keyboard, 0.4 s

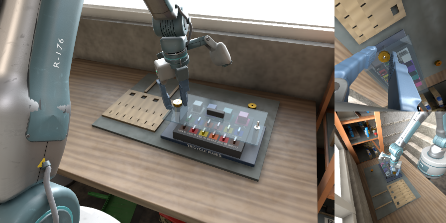R 29 462 665, 11 99 3, 94 -11 31, 35. Base. Camera 559, -2 60 80, 100 4 0

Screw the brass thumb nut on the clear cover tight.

> a9 w8 q45
